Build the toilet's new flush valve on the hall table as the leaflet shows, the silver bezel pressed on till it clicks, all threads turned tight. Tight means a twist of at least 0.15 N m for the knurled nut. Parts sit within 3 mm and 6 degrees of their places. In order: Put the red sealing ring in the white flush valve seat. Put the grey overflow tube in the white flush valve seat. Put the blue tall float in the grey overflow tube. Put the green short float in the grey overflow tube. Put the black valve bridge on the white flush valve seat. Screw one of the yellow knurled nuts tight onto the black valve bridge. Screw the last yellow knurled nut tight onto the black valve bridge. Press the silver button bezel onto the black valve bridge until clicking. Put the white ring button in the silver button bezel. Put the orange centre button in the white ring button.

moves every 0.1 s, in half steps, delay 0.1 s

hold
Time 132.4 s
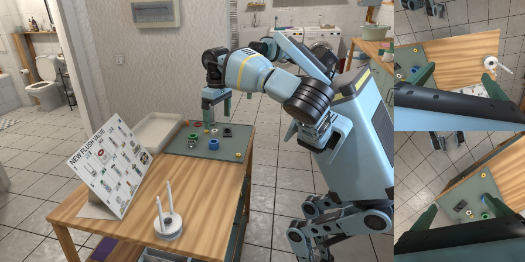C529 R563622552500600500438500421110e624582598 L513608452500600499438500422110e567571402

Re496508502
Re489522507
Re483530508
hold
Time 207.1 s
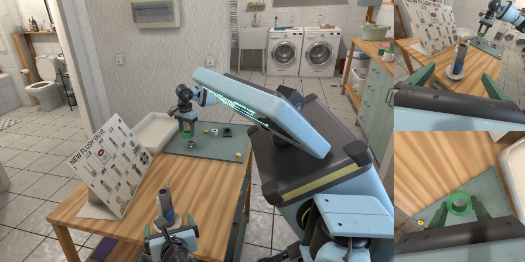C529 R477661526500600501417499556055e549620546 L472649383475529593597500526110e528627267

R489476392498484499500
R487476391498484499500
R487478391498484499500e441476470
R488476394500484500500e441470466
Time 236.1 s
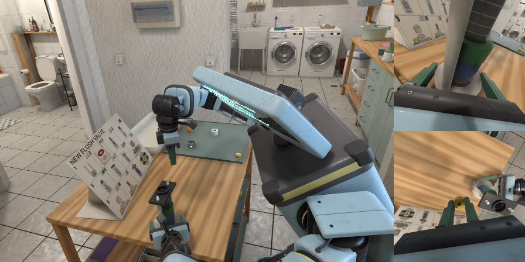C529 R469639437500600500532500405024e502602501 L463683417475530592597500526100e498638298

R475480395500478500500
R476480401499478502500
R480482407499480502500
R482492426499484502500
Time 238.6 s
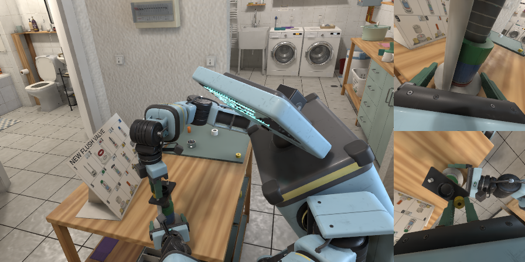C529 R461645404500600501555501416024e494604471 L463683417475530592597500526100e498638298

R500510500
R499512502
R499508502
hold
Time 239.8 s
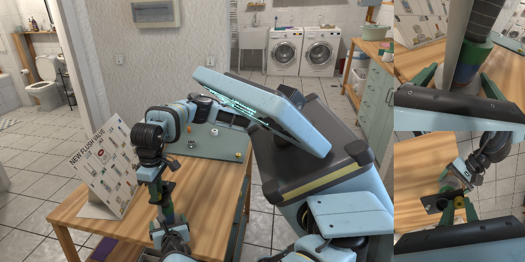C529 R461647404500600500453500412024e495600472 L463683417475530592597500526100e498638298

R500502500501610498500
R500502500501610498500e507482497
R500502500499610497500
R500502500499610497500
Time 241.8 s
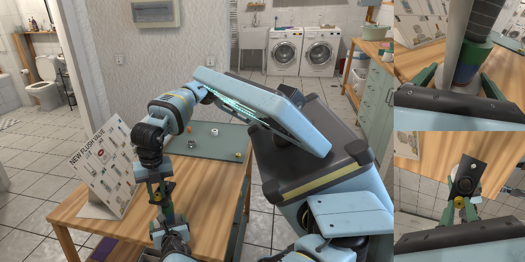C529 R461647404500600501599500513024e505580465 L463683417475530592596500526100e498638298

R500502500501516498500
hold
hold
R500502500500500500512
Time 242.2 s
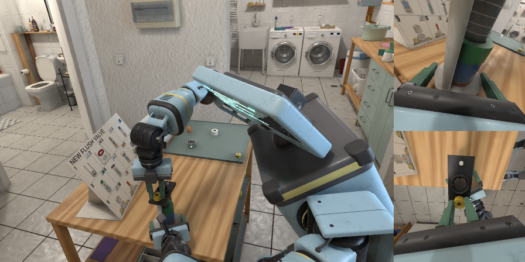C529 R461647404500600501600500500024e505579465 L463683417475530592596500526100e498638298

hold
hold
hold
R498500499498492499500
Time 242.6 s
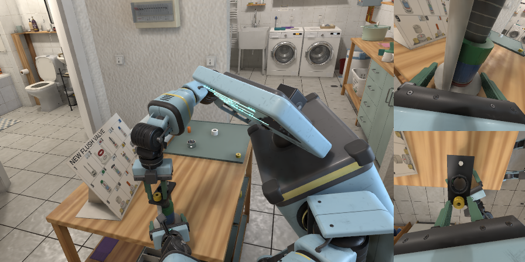C529 R461647404500600501600500499036e505579465 L463683417475530592596500526100e498638298

R498500499500454500500e484524514
R499498502500412500500
R499496502500394500500
R497494501500392500500
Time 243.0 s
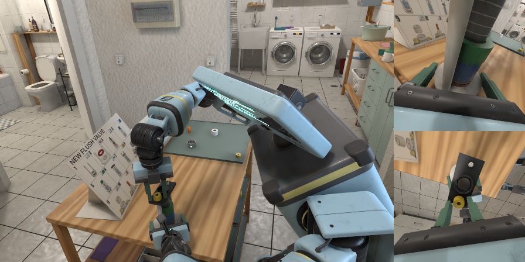C529 R461647404500600500591500542036e502584468 L463683417475530592596500526100e498638298

R498498499500390500500
R500500500500390500500
R499500502499390502500
R497500501499390502500
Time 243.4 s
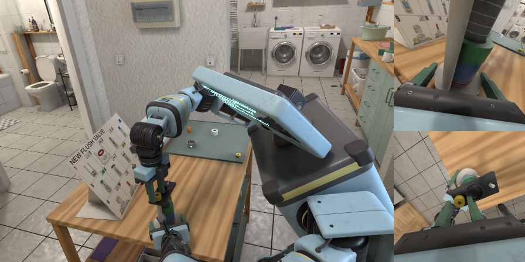C529 R461646403500600501530499595036e499590470 L463683417475530592596500526100e498638298

R498500499500390500500
R498500499500390500500
R500500500500390500500
R499500502500392500500e495514504
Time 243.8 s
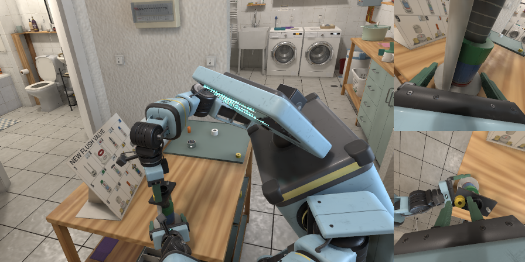C529 R461646403500600501450499587036e497595471 L463683417475530592597500526100e498638298

R499500502499394502500
R500500500500394500500e498508503
R498502499500392500500
R498500499500392500500
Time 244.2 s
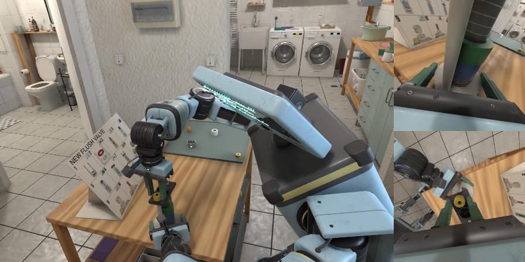C529 R461646404500600501403500524036e496597471 L463683417475530592597500526100e498638298

R499502502500392500500e496512502
R500502500500390500500
R498500499500390500500
R498500499500390500500
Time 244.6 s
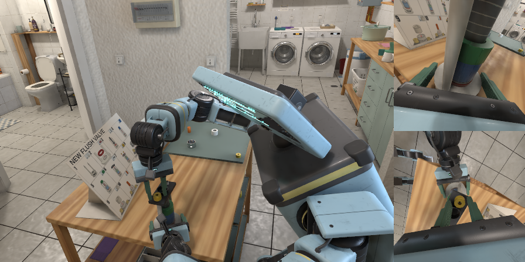C529 R461646404500600501417500445036e495601471 L463683417475530592597500526100e498638298

R499502502500390500500
R499502502500390500500e498510503
R498504499500390500500
R498504499499390502500
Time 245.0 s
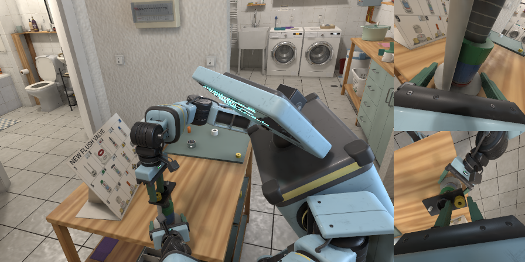C529 R461646404500600501484501401036e494604472 L463683417475530592597500526100e498638298

R500504500500390500500
R499504502500396500500
R498504499500432500500
R500502500500474500500
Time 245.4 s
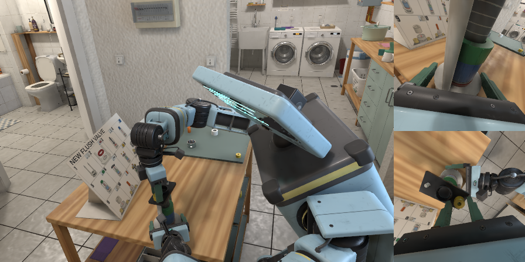C529 R461647404500600500558500418036e493607472 L463683417475530592597500526100e498638298

R500500500
hold
hold
hold
R497500501500546500477
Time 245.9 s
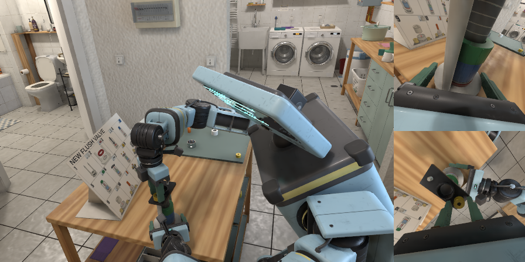C529 R461647403500600501562500421036e493607472 L463683417475530592597500526100e498638298

R497502501500592500500e505484503
R500502500500610500500
R500502500501610498500
R500502500499610497500
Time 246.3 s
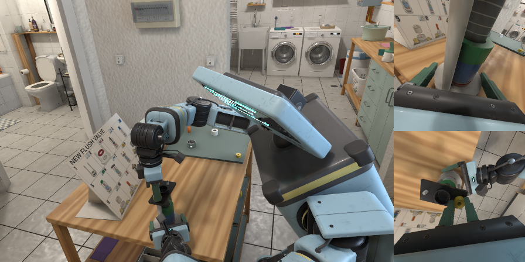C529 R461647404500600501502501400024e494604472 L463683417475530592597500526100e498638298

R500502500500610500500
R500502500500612500500
R500502500500610500500e506480499
R500502500501610498500
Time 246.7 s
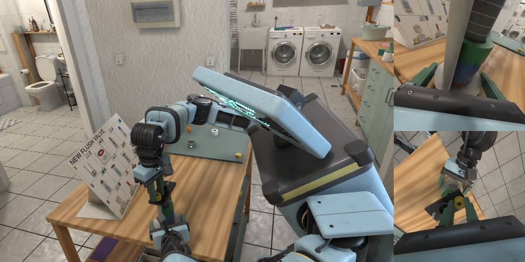C529 R461647404500600501427500432024e495601472 L463683417475530592597500526100e498638298

R500502500499610497500
R500502500498610499500
R500502500501610498500
R500502500501612498500
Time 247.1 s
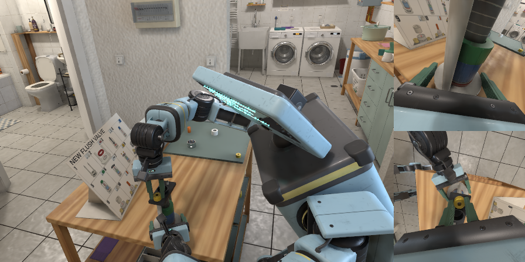C529 R461647404500600500400499507024e496598472 L463683417475530592596500526100e498638298

R500502500501612498500e510478499
R500502500499610497500
R500502500499610497500
R500502500499610497500
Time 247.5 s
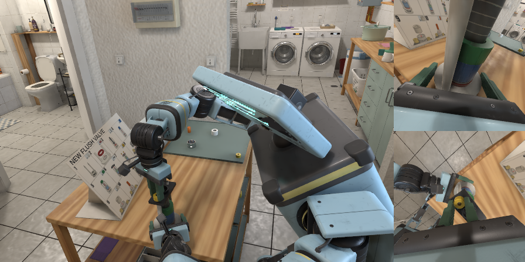C529 R461647404500600501438499579024e497593471 L463683417475530592596500526100e498638298

R501502498499610497500
R501502498498610499500e511474493
R501502498498612499500
R501502498499610497500
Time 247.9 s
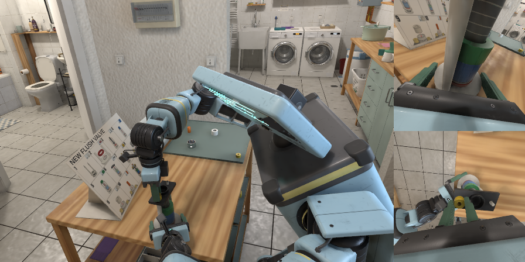C529 R461647404500600501517499599024e500588470 L463683417475530592596500526100e498638298

R501502498499610497500
R501502498500610500500
R501504498500610500500
R500504500499606497500
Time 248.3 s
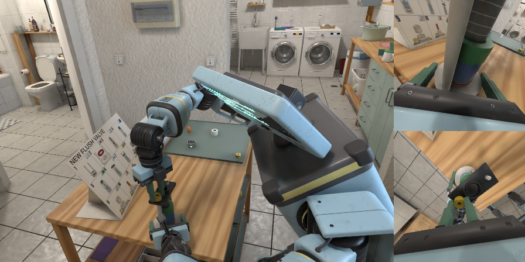C529 R461647404499600501584500554024e502584468 L463683417475530592596500526100e498638298

R500504500499596497500
R501504498500558500500
R501504498500520500500
hold
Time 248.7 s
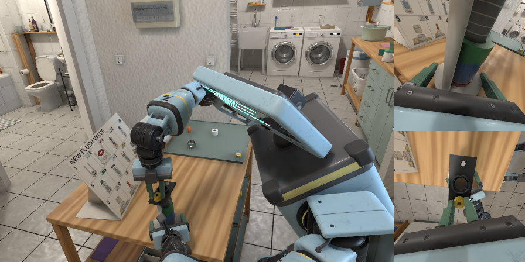C529 R461647404499600500600501501024e504581466 L463683417475530592596500526100e498638298

hold
R498500499500500500500
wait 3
R498500499500500500500
hold
hold
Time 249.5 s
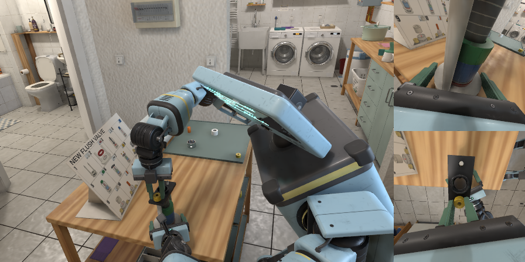C529 R461647404500600500600500500024e504581466 L463683417475530592596500526100e498638298

hold
R500500500500500500512
hold
hold
R497500501500470500500e486520510
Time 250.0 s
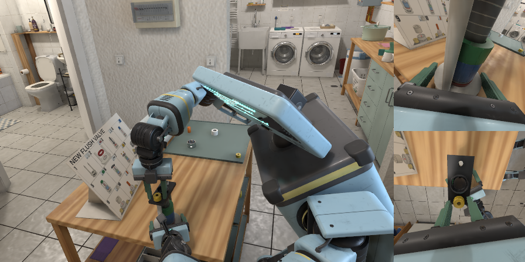C529 R461647404500600500600500500036e504581466 L463683417475530592596500526100e498638298

R498500499500424500500
R499500502500396500500
R500498500500390500500
R500498500500390500500
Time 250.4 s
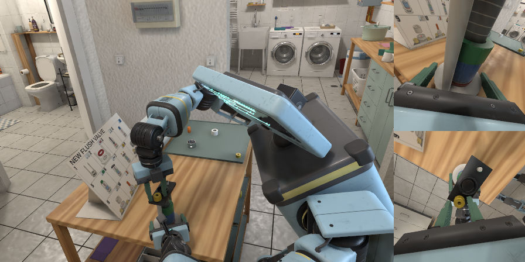C529 R461646404500600500578500563036e500587469 L463683417475530592597500526100e498638298

R498498499500390500500
R499498502500390500500
R499500502500390500500
R498500499499390502500
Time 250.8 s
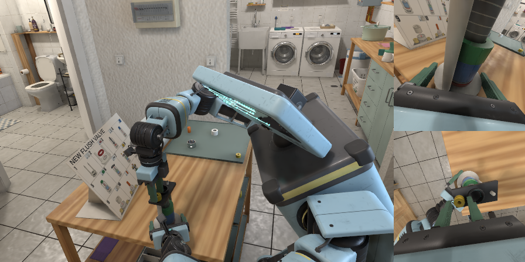C529 R461646404500600501506499600036e498593471 L463683417475530592597500526100e498638298

R498500499499390502500
R500502500500392500500
R500502500500394500500e496512502
R499500502500394500500e501502503
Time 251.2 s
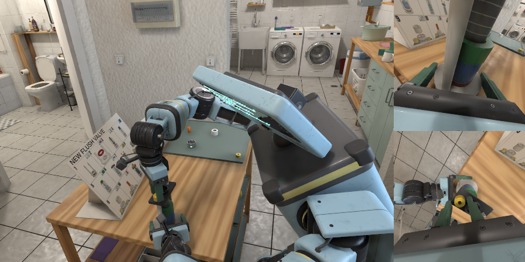C529 R461646403500600501432500573036e496597471 L463683417475530592597500526100e498638298

R499498502500390500500
R498500499500390500500
R498502499500390500500
R498502499499390502500e496512502
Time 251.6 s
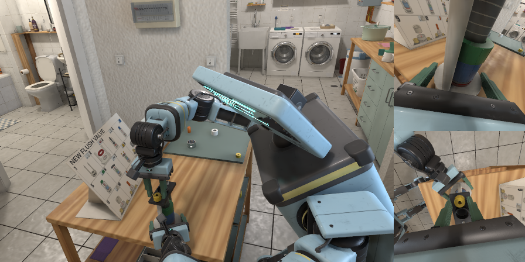C529 R461646403500600501400500499036e495600471 L463683417475530592597500526100e498638298

R499500502499390502500
R499500502500390500500
R500502500500390500500
R498502499500388500500
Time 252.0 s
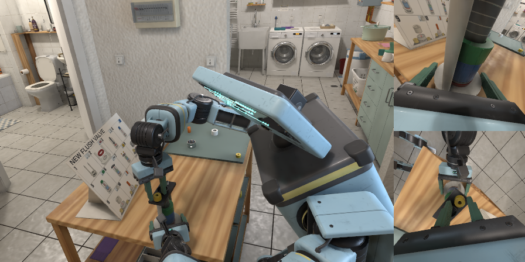C529 R461646404500600500433500426036e494603472 L463683417475530592597500526100e498638298

R500502500500388500500e497508498
R498502499500390500500
R500502500500390500500
R500506500500390500500
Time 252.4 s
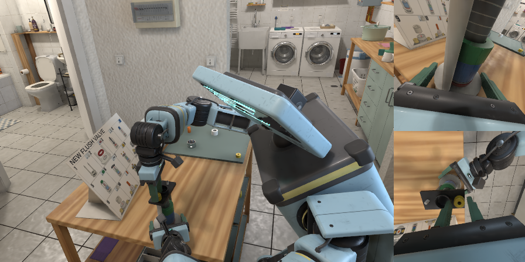C529 R461646403500600500510500401036e493605472 L463683417475530592597500526100e498638298

R497504501499390502500
R497502501500414500500
R499502502502458501500
hold
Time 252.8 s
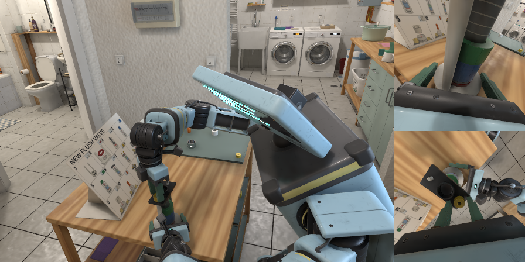C529 R461647404500600501565501424036e493608471 L463683417475530592597500526100e498638298

R500500500500500500500
hold
R498500499500526500477
R498502499500570500500
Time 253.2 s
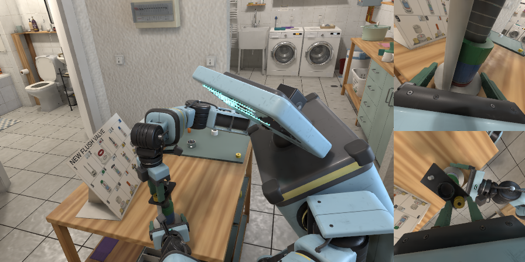C529 R461647403500600501559501419027e493607471 L463683417475530592597500526100e498638298

R500502500500600500500e503488502
R500502500498608499500
R500502500499610497500
R500502500501610498500e506482501
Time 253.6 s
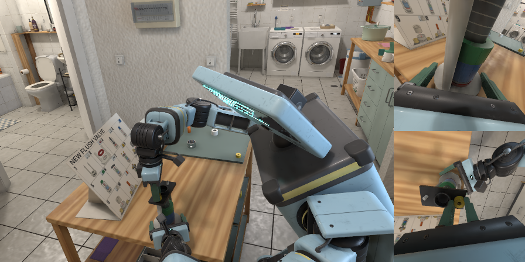C529 R461647404500600501485501401024e493605472 L463683417475530592597500526100e498638298

R500502500500610500500
R500502500500612500500
R500502500501612498500
R500502500499610497500
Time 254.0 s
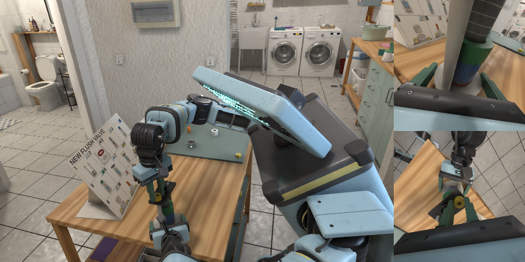C529 R461647404500600501416500445024e494602472 L463683417475530592597500526100e498638298

R500502500501610498500
R500502500501610498500
R500502500499610497500e507480500
R500502500499610497500
